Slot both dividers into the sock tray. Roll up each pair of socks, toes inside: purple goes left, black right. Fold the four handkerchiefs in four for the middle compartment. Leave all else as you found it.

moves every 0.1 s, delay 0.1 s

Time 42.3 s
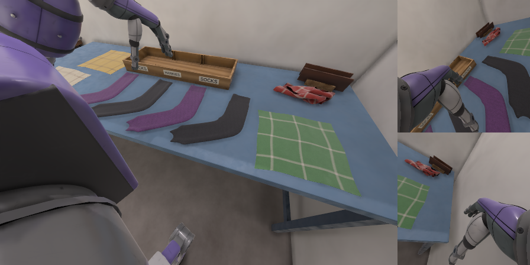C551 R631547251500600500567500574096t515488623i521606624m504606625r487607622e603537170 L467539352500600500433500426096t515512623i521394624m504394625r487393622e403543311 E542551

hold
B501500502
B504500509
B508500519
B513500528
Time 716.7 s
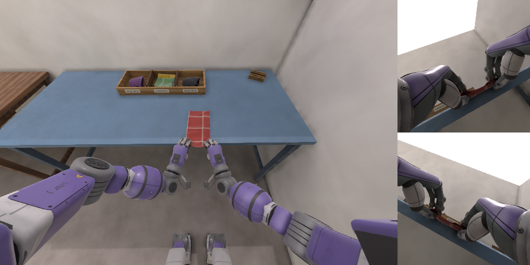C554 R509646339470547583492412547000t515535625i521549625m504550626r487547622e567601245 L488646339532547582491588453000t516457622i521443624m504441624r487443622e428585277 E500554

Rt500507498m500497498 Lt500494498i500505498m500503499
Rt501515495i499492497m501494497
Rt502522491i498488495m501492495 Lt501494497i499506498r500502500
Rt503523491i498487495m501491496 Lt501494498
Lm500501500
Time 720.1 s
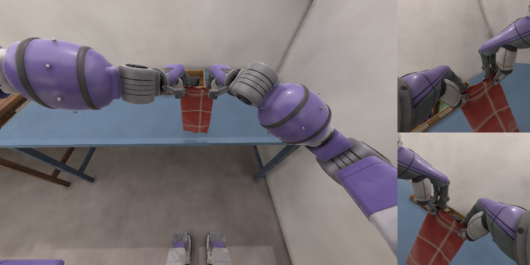C554 R509570353476590537484459590000t514538625i519551626m504548626r487547621e586569283 L488570353525590536482541411000t515456623i521444625m504447624r487450622e401518290 E500554

R500480500 L500480501
R500486500 L500486501
R501493500 L500493500
hold
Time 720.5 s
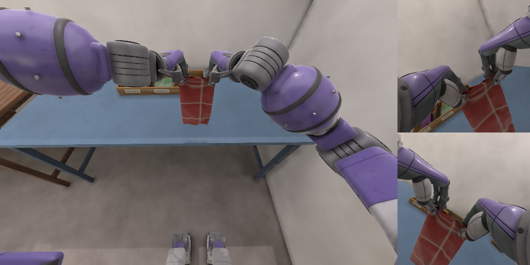C554 R509562353476590536484459590000t514538625i519551626m504548626r487547621e585566285 L488562353525590536483541410000t515456623i520444625m504447624r487450622e401515289 E500554

R500500500
hold
hold
hold
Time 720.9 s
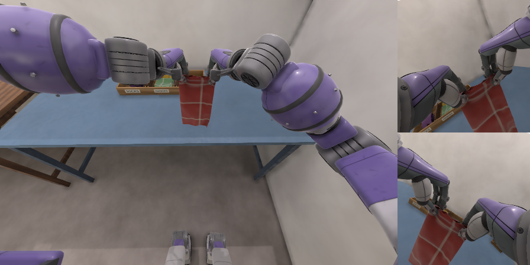C554 R509562353476590536484459590000t514538625i519551626m504548626r487547621e585566285 L488562353525590536483541410000t515456623i520444625m504447624r487450622e401515289 E500554

hold
hold
hold
B503502500
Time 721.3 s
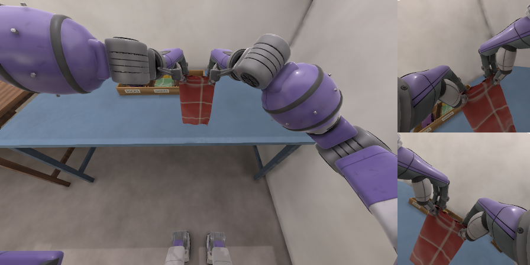C554 R509562353476590536484459590000t514538625i519551626m504548626r487547621e585566285 L488562353525590536483541410000t515456623i520444625m504447624r487450622e401515289 E500554

B508505500
B514510500
B520515500
B525520499
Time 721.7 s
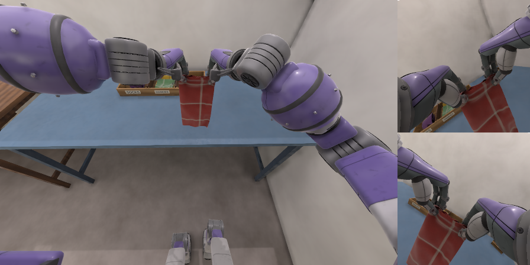C553 R509562353476590537484459590000t514538625i519551626m504548626r487547621e585566286 L488562353525590536483541410000t515456623i520444625m504447624r487450622e400515289 E500554

B531523499
B536527499
B540530499
B543532499
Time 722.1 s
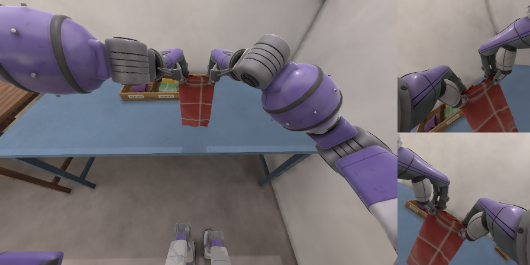C554 R509562353476590537484459590000t514538625i519551626m504548626r487547621e583566288 L488562353525590536483541410000t515456623i520444625m504447624r487450622e399515292 E500554

B546535500
B548536500
B549536499
B550537499
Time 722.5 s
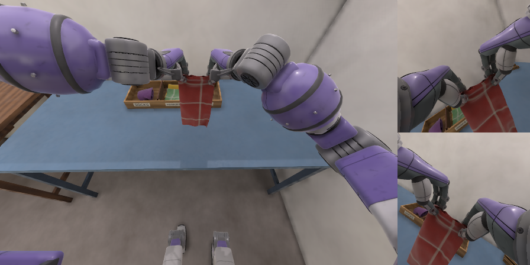C554 R510562353476590536484459590000t514538625i519551626m504548626r487547621e584566288 L488562353525590536483541410000t515456623i520444625m504447624r487450622e399515292 E500554

B549537499
B547536499
B546535499
B543532499
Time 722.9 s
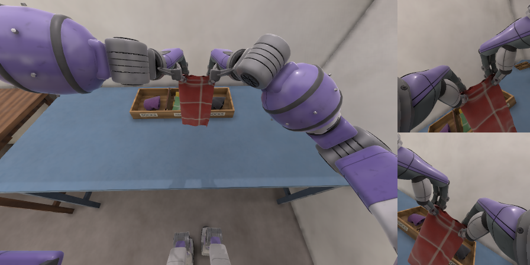C554 R509562353476590536484459590000t514538625i519551626m504548626r487547621e584566288 L488562353525590536483541410000t515456623i520444625m504447624r487450622e399515292 E500554

B538529499
B535526499
B530522500
B525518500
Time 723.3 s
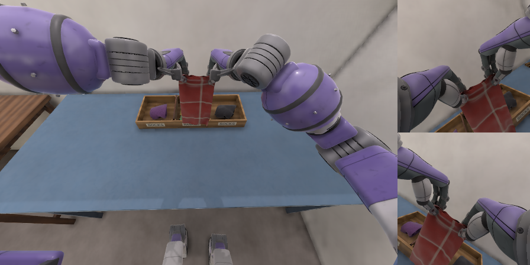C554 R509562353476590536484459590000t514538625i519551626m504548626r487547621e586566285 L488562353525590536483541410000t515456623i520444625m504447624r487450622e401515289 E500554

B519515500
B513510499
B507505499
hold
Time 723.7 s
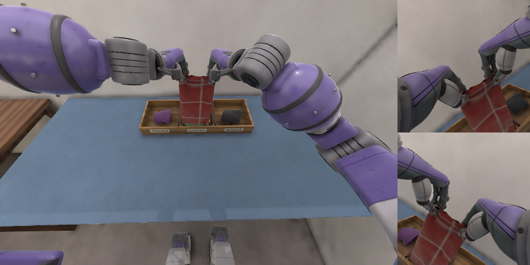C554 R510562353476590536484459590000t514538625i519551626m504548626r487547621e586566285 L488562353525590536483541410000t515456623i520444625m504447624r487450622e401515289 E500554

hold
hold
hold
hold
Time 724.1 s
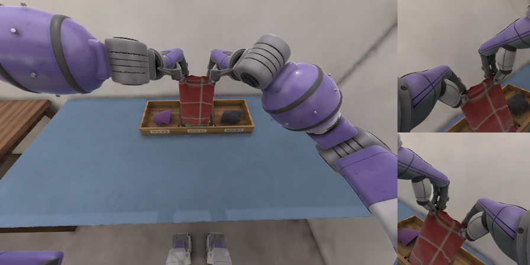C554 R509562353476590536484459590000t514538625i519551626m504548626r487547621e585566286 L488562353525590536483541410000t515456623i520444625m504447624r487450622e401515289 E500554

hold
hold
hold
hold
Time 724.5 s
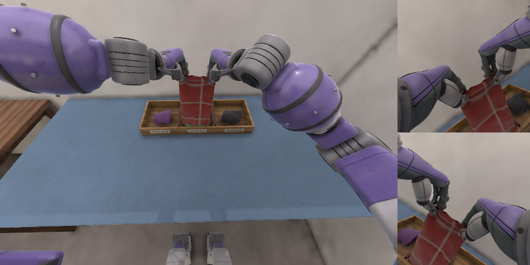C554 R509562353476590536484459590000t514538625i519551626m504548626r487547621e585566285 L488562353525590536483541410000t515456623i520444625m504447624r487450622e401515289 E500554

hold
hold
hold
hold
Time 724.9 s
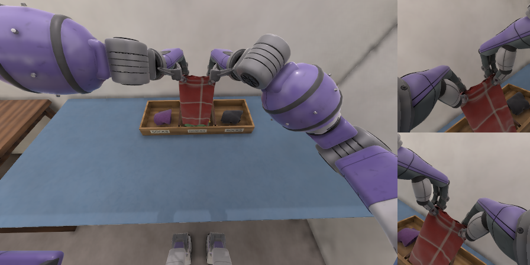C554 R509562353476590536484459590000t514538625i519551626m504548626r487547621e585566285 L488562353525590536483541410000t515456623i520444625m504447624r487450622e401515289 E500554

R500502506 L500502505
R501503512 L501504512
R501506518500499500500 L501506518500499500500
R501508521 L501508521
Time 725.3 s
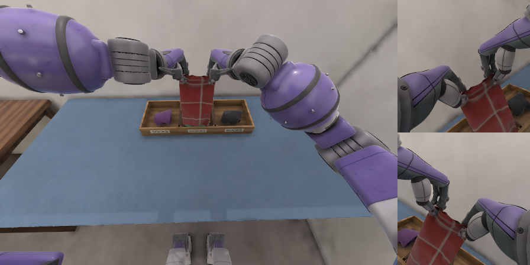C554 R510563355476590536484459590000t514538625i519551626m504548626r487547621e585566286 L488563356525590536482541410000t515456623i520444625m504447624r487450622e402515290 E500554

R501512520 L502513519
R501516517 L501517517
R501520513 L500520513500500501500e507509506
R500522510 L500521510e507510506
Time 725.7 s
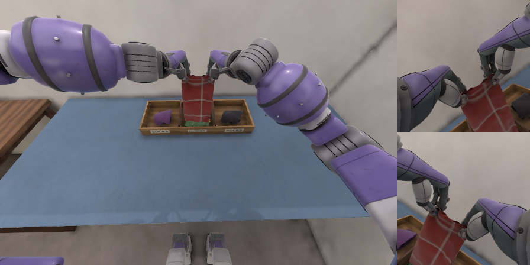C554 R510569365476590536483460590000t514538625i519551626m504548626r487547621e583568286 L489569365524590536483541410000t515456623i520444625m504447624r487450622e406520294 E500554

R500523510502500500500 L500523509501499500500e505514505
R500523510 L500523510502499500500e505517504
R500520512503500500500 L500520512503500500500e505517504
R500521513503500500500 L499521514503500500500e506517504
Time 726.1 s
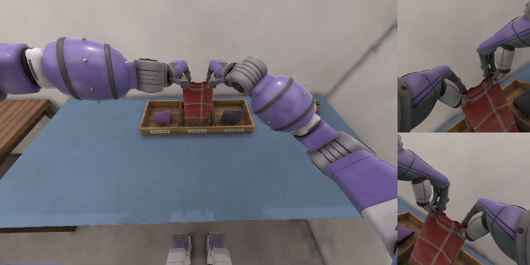C554 R510579369475589538483458589000t514538625i519551626m504548626r487547621e581571284 L489579369524589538483542411000t515456623i520444625m504447624r487450622e409526296 E500554

R500521514502500500500 L499521514503500500500e506516504
R499517516503500500500 L499517515503500499500
R499519516 L499519516502500500500
R499518516502500500500 L499517517502500500500
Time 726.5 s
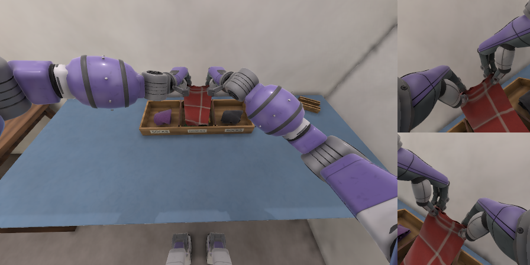C554 R510587376476588541483454587000t514538625i519551626m504548626r487547621e578574284 L488587376524588541483546413000t515456623i520444625m504447624r487450622e412533297 E500554

R500518516503500500500 L499518517502500500500
R500518517503500500500 L499519516502500500500
R500518517502500500500 L499518516503500500500
R499517516502500500500 L499517517503500500500
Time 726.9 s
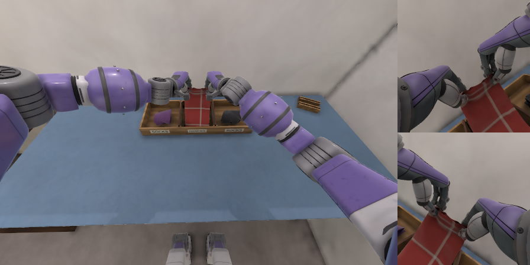C554 R510595383476586544483451586000t514538625i519551626m504548626r487547621e574576285 L488595383524587544483548414000t515456623i520444625m504447624r487450622e416540299 E500554

R499517516502500500500 L499518517502500500500
R499518517503500500500 L500518516502500500500e515514503
R499517516 L499517515502499500500
R500515514502501500500 L499515514502499500500
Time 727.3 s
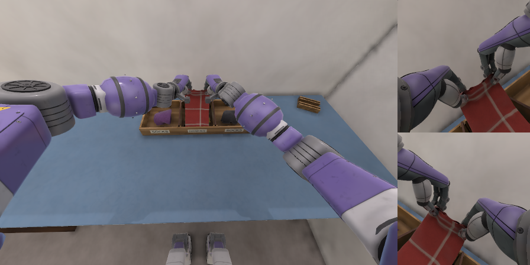C554 R509603391476585547483449584000t514538625i519551626m504548626r487547621e568576287 L488603391524585546483551416000t515456623i520444625m504447624r487450622e423547300 E500554

R500511510 L500512511502500500500
R500509507501500500500 L500508507
R500504504 L500504503
hold
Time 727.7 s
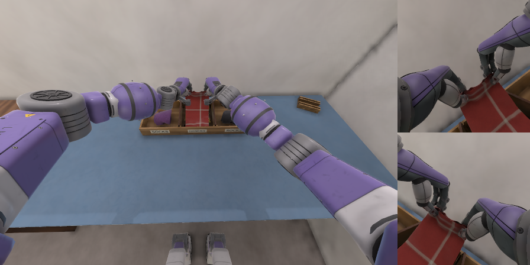C554 R509608395476584548483447583000t514538625i519551626m504548626r487547621e564576288 L488608395524584548483552417000t515456623i520444625m504447624r487450622e426551300 E500554

hold
hold
R500496497 L500496497
R500491493499500500500 L500491493
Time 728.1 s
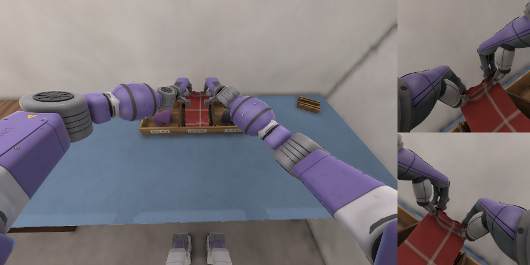C554 R509608395476584548483447583000t514538625i519551626m504548626r487547621e564576288 L488608395524584548483553417000t515456623i520444625m504447624r487450622e426551300 E500554

R501487489e514497497 L500486489499500500500
R501484486498500500500e516497497 L501484487498500500500
R501482486 L500483486498500500500
R501484486498500500500 L500484485498500500500
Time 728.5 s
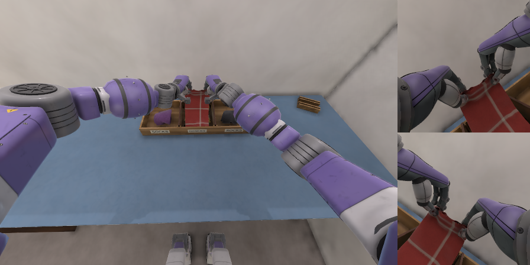C554 R509601389476585547483449584000t514538625i519551626m504548626r487547621e570576286 L488601389524585547483551416000t515456623i520444625m504447624r487450622e420545299 E500554

R501483486498500500500 L500482486498500500500e489480499
R501482485498500500500 L500483486497500500500
R501482485498500500500 L501482486
R500484486497500500500 L501483485498500500500
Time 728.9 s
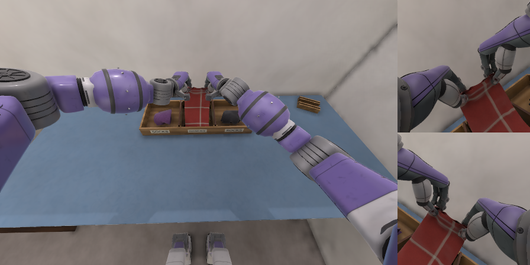C554 R510593383476586544483451586000t514538625i519551626m504548626r487547621e575575285 L488593383524587544484548414000t515456623i520444625m504447624r487450622e415538299 E500554

R501483487 L500482486498500500500
R501482486498500500500 L500483486498500500500
R501483485498500500500 L501483486498501500500
R501484488498500500500 L500484488498500500500e493484497
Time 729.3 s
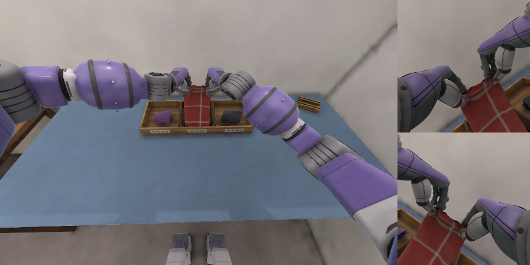C554 R510586376476588542483454587000t514538625i519551626m504548626r487547621e579573284 L488586376524588542483546413000t515456623i520444625m504447624r487450622e411532297 E500554

R500491496 L500491496
R500498505 L500498505
R499506512 L500505512
R500508515 L500508515
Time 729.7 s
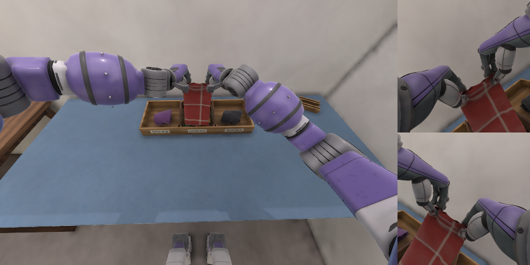C554 R510584376476588541483455588000t514538625i519551626m504548626r487547621e579572285 L488584376524588541484545412000t515456623i520444625m504447624r487450622e411529297 E500554

R500508512 L499508512
R500505508501500500500 L499505508501500500500
R500503505 L500503504
hold
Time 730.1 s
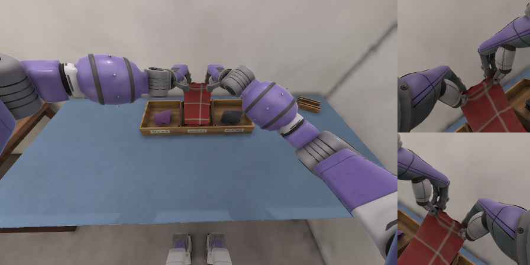C554 R510587381476588541483455587000t514538625i519551626m504548626r487547621e576572286 L488587381524588541484545412000t515456623i520444625m504447624r487450622e414532299 E500554

R500500500
hold
hold
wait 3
R500498501 L499499502
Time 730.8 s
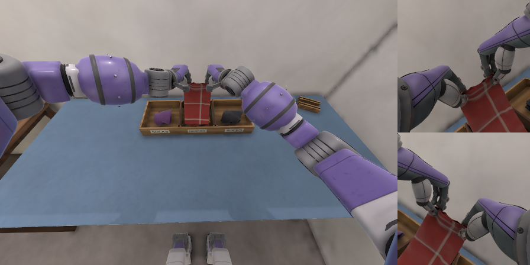C554 R510587381476588541483454587000t514538625i519551626m504548626r487547621e576572286 L488587381524588541484546413000t515456623i520444625m504447624r487450622e414532299 E500554

R500496503 L499497503
R500495504 L500494505
R500495505500499500500 L500494506
R500495507e500493505 L500496507
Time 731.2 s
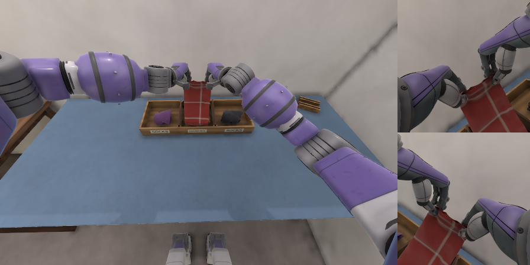C554 R510585383476588541483454587000t514538625i519551626m504548626r487547621e576571288 L488585383524588541484546413000t515456623i520444625m504447624r487450622e415531299 E500554

R500496508501500500500e499493505 L500497508501501500500
R500499508 L500499508
R500501508501500500500 L500501508501500500500
R500502506 L499501507
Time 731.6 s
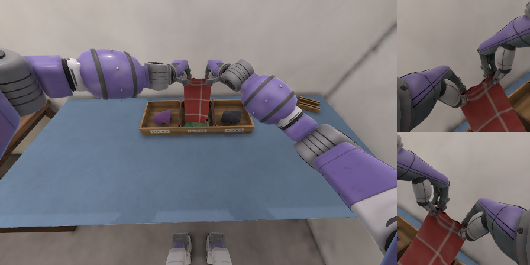C554 R510584386476587542483454587000t514538625i519551626m504548626r487547621e575569289 L488584386524588542483546413000t515456623i520444625m504447624r487450622e416531300 E500554

R500501504 L500501504
R500500502 L500500502
hold
hold
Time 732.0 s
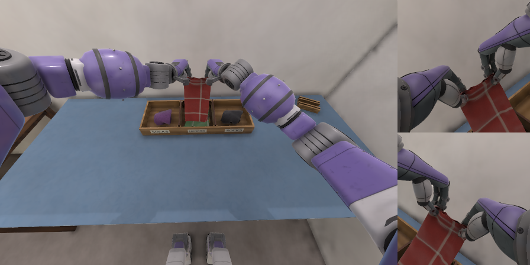C554 R510585388475587542483453587000t514538625i519551626m504548626r487547621e574569290 L488585388524587542483547413000t515456623i520444625m504447624r487450622e417531300 E500554

hold
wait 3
R500504502501500500500 L500504502501500500500
R500508505 L500508504e503505502
R500513508501500500500 L500513507e506508502
